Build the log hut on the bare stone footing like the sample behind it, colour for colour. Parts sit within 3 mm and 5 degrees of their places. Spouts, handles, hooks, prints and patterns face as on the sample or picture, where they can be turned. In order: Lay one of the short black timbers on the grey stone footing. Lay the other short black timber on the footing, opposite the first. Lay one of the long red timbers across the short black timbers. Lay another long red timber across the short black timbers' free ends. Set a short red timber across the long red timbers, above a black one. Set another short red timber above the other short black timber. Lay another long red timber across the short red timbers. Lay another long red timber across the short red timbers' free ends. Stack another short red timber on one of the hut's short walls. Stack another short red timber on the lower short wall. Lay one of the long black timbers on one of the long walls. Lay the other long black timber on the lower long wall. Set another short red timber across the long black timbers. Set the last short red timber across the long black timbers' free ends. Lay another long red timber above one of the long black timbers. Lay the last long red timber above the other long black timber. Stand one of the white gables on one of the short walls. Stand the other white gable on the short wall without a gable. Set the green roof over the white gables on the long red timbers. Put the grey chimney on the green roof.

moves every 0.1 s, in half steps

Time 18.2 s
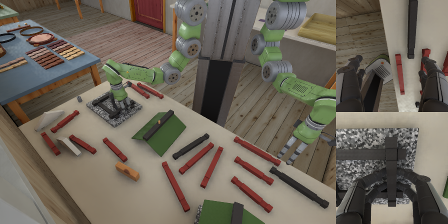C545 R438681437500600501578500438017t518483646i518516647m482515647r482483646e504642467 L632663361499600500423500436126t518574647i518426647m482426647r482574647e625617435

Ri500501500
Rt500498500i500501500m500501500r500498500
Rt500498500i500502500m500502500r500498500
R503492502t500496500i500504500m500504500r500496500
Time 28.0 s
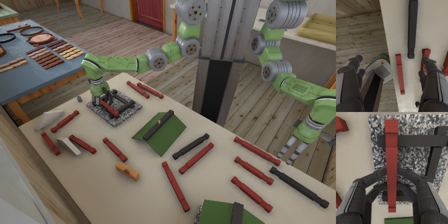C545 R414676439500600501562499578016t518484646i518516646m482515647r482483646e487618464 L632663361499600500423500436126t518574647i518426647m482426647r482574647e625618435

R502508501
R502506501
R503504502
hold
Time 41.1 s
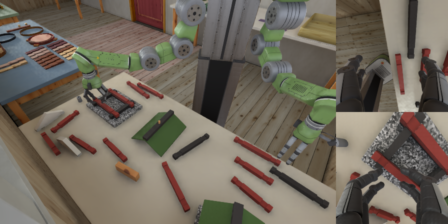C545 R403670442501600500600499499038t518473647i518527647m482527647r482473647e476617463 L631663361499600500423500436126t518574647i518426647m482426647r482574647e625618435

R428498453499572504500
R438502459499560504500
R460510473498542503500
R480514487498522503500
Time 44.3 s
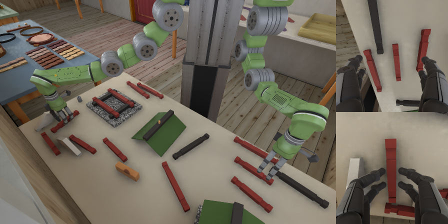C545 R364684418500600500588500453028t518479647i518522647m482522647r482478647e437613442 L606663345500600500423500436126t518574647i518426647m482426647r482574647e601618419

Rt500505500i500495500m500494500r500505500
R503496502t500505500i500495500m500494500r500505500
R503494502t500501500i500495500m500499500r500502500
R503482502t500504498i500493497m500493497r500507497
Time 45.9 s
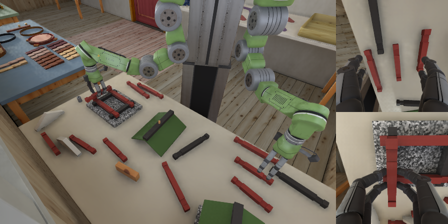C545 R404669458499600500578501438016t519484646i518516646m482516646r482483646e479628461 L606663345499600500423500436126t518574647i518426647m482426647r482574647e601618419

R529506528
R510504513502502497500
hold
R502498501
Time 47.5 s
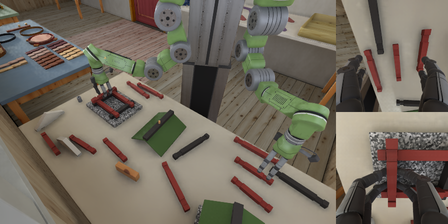C545 R408675462499600499579500439016t519484646i518516646m482516646r482483646e483631462 L606663345499600500423500436126t518574647i518426647m482426647r482574647e601618419

R502500501
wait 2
Rt500508497i500488496m500487495r500513495
Rt500502499i500496499m500496499r500504499
R502496501t500499500i500501500m500501500r500499500
Rt500499500i500501500m500501500r500499500
Rt500499500i500502500m500502500r500499500
Rt500498500i500502500m500502500r500498500
R500494503t500494500i500506500m500507500r500494500
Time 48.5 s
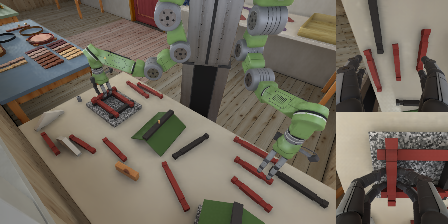C545 R408676462499600500579500439022t519481646i518519646m482518647r482481647e483632462 L606663345499600500423500436126t518574647i518426647m482426647r482574647e601618419

R500490503t500493500i500506500m500507500r500493500
R502480501i500505500m500506500r500495500
R504468498500498500500
R508448481500492500500
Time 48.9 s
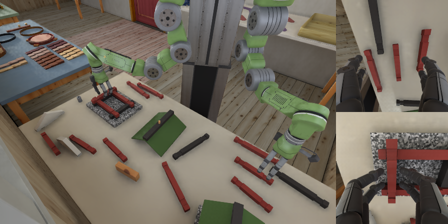C545 R408672462499600500580501439034t519475646i518525646m482525647r482474647e483630462 L606663345499600500423500436126t518574647i518426647m482426647r482574647e601618419

R511440457500482500500
R518452425500470500500
R525476397500458497500
R531492380500450497500
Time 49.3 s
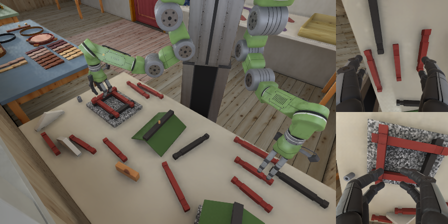C545 R411664447499600500590501457035t519475646i518525646m482526647r482474647e484625459 L607663345499600500423500436126t518574647i518426647m482426647r482574647e601618419

R531496374500448500500
R532496372500446500500
R532496372498446499500e494484469 Le500506500
R530496371498446499500
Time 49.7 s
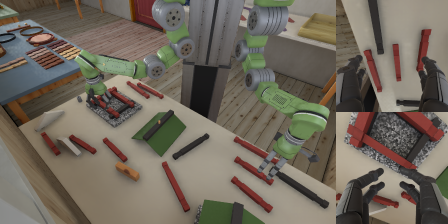C545 R418663421500600501600500493035t519475646i518525646m482526647r482474647e483623453 L606663345500600500423500436126t518574647i518426647m482426647r482574647e601618419

R530496371497446500500
R530498371497446500500
R530496371497448500500
R530496371497448500500
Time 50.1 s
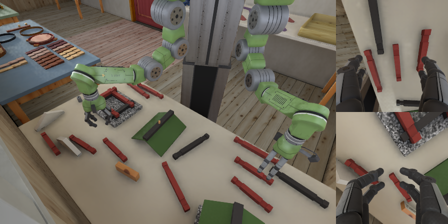C545 R424664393500600501595500532035t519475646i518525646m482526647r482474647e479620442 L606663345499600500423500436126t518574647i518426647m482426647r482574647e601618419

R531496374497448500500
R527496389497452500500
R523494406497460500500
R514494440496476499500
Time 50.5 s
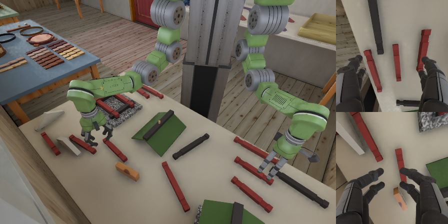C545 R430664370500600501579499561035t519475646i518525646m482526647r482474647e476617429 L606663345499600500423500436126t518574647i518426647m482426647r482574647e601618419

R506496469497488500500
R502496491
R500496500497498500500
R500496503
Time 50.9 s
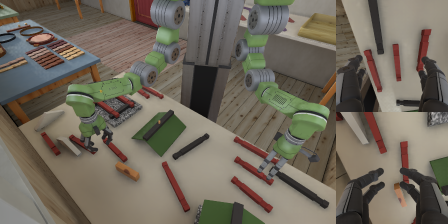C545 R430663365500600500575500566035t519475646i518525646m482526647r482474647e475616426 L606663345499600500423500436126t518574647i518426647m482426647r482574647e601618419

hold
B500499499
B501493493
B503481481
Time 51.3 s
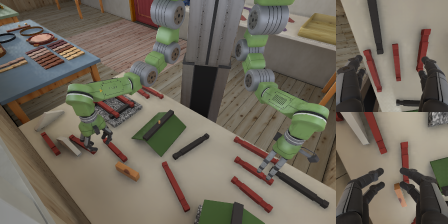C545 R429663366500600500576501565035t519475646i518525646m482526647r482474647e474616427 L605663344499600500423499437126t518574647i518426647m482426647r482574647e599618419

B504467466
B505455454
B505447445
B506442441
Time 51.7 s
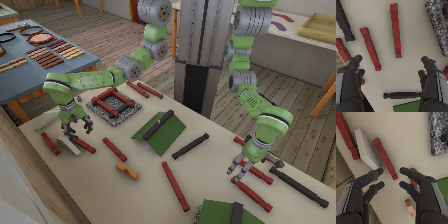C545 R400663383500600500583501556035t519475646i518525646m482526647r482474647e452616438 L572663340499600500416500446126t518574647i518426647m482426647r482574647e575618415

B506442441
R508492503500500500500 B505445444
B504453451
B504463461
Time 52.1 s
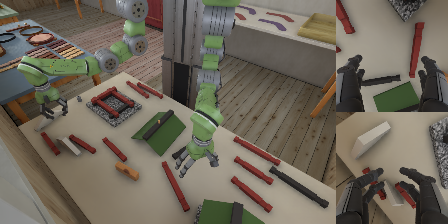C545 R364664413501600500591500541035t519475646i518525646m482526647r482474647e425616458 L526663342500600500408500461126t518574647i518426647m482426647r482574647e543618415

R508492499 B503475473
B501489488
hold
hold
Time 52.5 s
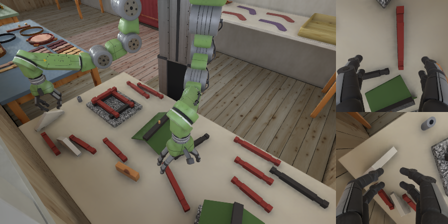C545 R355664422500600499593500537035t519475646i518525646m482526647r482474647e418616465 L514663344500600500406500465126t518574647i518426647m482426647r482574647e534618416

hold
hold
hold
hold
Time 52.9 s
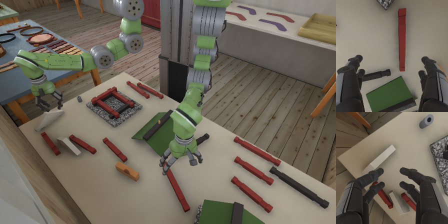C545 R356663421500600500593500537035t519475646i518525646m482526647r482474647e418616464 L515663344499600500406500465126t518574647i518426647m482426647r482574647e534618416

hold
hold
hold
R504496495500498500500 L503490500
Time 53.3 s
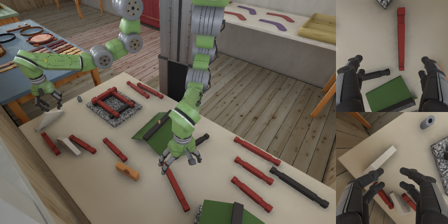C545 R355663422500600500593500537035t519475646i518525646m482526647r482474647e418616464 L515663344500600500406500465126t518574647i518426647m482426647r482574647e534618416

R498496486500494500500 L500480500
R494498462500484500500 L499478502
R491504434500472500500 L499484502
R488520409500462503500 L500492500
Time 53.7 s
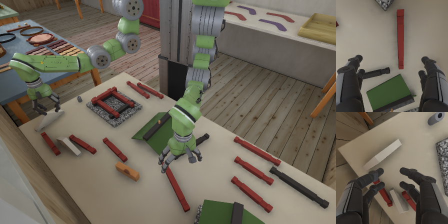C545 R355664416500600500590500544035t519475646i518525646m482526647r482474647e415614459 L514660344499600500406500465126t518574647i518426647m482426647r482574647e534616416

R486536395499456502500
R487548400499458502500
R490550419499466502500
R494536449498478503500
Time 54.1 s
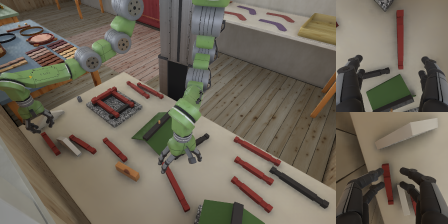C545 R351674394501600501571499570035t519475646i518525646m482526647r482474647e408609446 L514660343500600500406500465126t518574647i518426647m482426647r482574647e534616415

R499518476496488502500
R501504493
hold
hold
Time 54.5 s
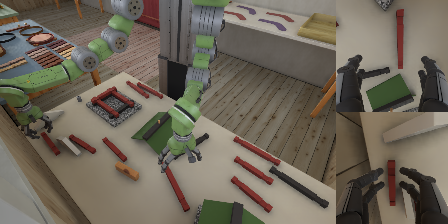C545 R350677390500600500567500574035t519475646i518525646m482526647r482474647e407608444 L514660344499600500406500465126t518574647i518426647m482426647r482574647e534616416

hold
L502496501
hold
R502508504t500504500i500495500m500495500r500505500
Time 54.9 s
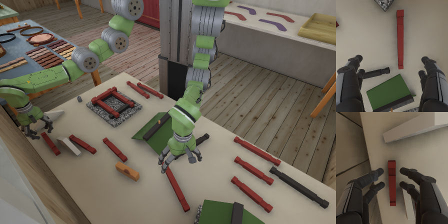C545 R350677390500600500568500574035t519475646i518525646m482526647r482474647e407609444 L514660343500600500406500465126t518574647i518426647m482426647r482574647e534616416

R499528504
R499540504t500504500m500495500r500505500
R500536503t500504500i500495500m500495500r500505500
R502522501500500500500t500504500i500495500m500495500r500505500
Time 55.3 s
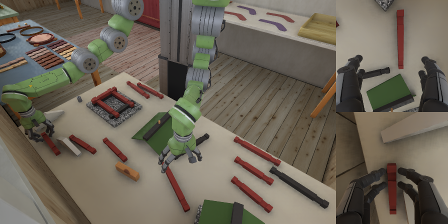C545 R350684390500600500568500574024t519480646i518520646m482520647r482480647e406610443 L514660343500600500406500465126t518574647i518426647m482426647r482574647e534616416

R502510501t500504500i500495500m500495500r500505500
Rt500504500i500495500m500494500r500505500
Rt499500500i500499499m500498499r500502499
R502492504t500504498i500492497m500491496r500508497
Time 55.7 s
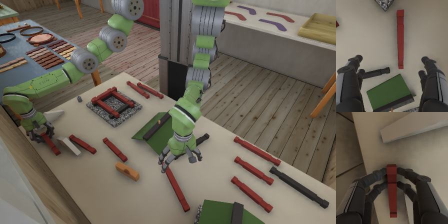C545 R350686390500600500568500574019t518482647i518517647m482517647r482483647e405610443 L515660344499600500406500465126t518574647i518426647m482426647r482574647e534616416

R503482502t500509496i500485494m500485493r500515493
R514454498500504500500t500513495i500482493m500481492r500519492
R535420492500510500500m500482493
R563404481500518500500
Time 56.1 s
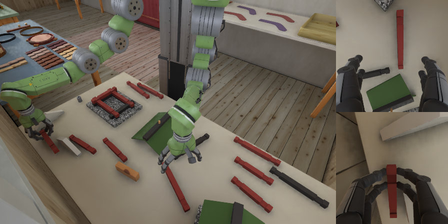C545 R353678390500600500570500572016t518483646i518516646m482516646r482484646e408610444 L514660343500600501406500465126t518574647i518426647m482426647r482574647e534616416

R596408472500526500500
R620434467501532498500
R630464468501536498500
R634486473501538498500
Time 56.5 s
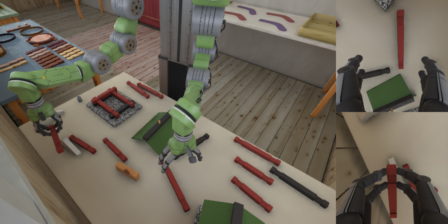C545 R375664383499600500584501555016t518483646i518516646m482516646r482484646e421613444 L515660344500600500406500465126t518574647i518426647m482426647r482574647e534616415

R634496479501538498500
R638498484501538498500
R638496489501540498500
R638496497500540497500
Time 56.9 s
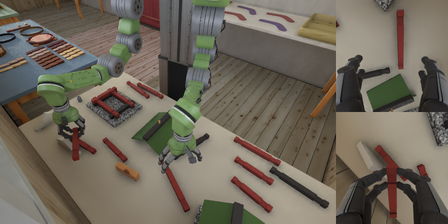C545 R403664379499600500595501530016t518483646i518516646m482516646r482484646e435619447 L515660343500600501406500465126t518574647i518426647m482426647r482574647e534616415

R638496502500538497500
R639498508501538498500
R637498514501538498500
R627498516500536497500e546508526 Le498506499
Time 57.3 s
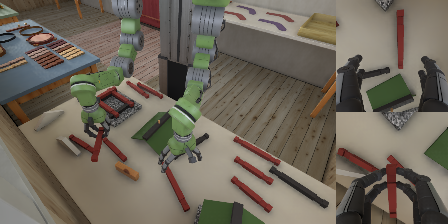C545 R431664380499600500600501503016t518483646i518516646m482516646r482484646e447624452 L515660343500600501406500465126t518574647i518426647m482426647r482574647e534616415

R610496518500532497500e539502525 Le500508497
R583496517501524498500
R548498513501514498500
R522496507
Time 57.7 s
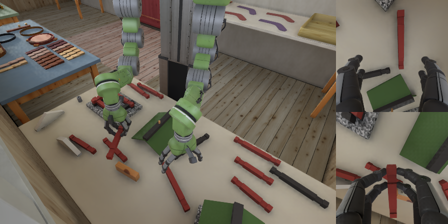C545 R449664383499600501599501485016t518483646i518516646m482516646r482484646e453624456 L515660343499600500406500465126t518574647i518426647m482426647r482574647e534617415

hold
hold
hold
hold
hold
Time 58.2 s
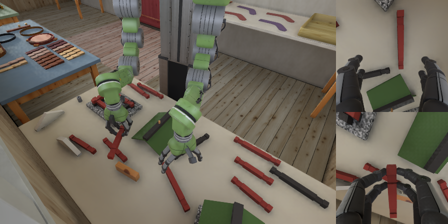C545 R449664383500600501599500485016t518483646i518516646m482516646r482484646e453624456 L515660343499600500406500465126t518574647i518426647m482426647r482574647e534617415

hold
hold
R498496503
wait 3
B498500496
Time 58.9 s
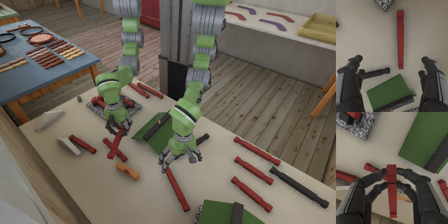C545 R449664383500600501599500485016t518483646i518516646m482516646r482484646e453624456 L515660343499600500406500465126t518574647i518426647m482426647r482574647e534617415

B492502486
B483505472
B475509458
B468511445
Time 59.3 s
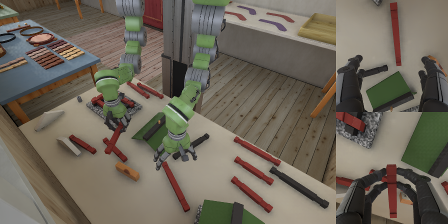C545 R446664391501600501598500478016t518483646i518516646m482516646r482484646e456624465 L509660347500600501404500472126t518574647i518426647m482426647r482574647e534617418

R505494507 B462513435
B458515428
B456516425
B457516425
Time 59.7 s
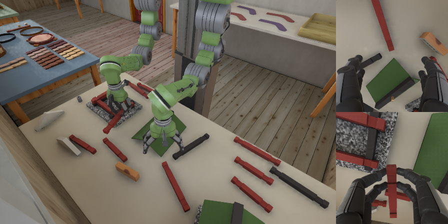C545 R444664417500600500591500459016t518483646i518516646m482516646r482484646e467624486 L496660361500600500400500492126t518574647i518426647m482426647r482574647e534617425

B459515428
R500496500499500502500 B463513435
B468511445
B475508458
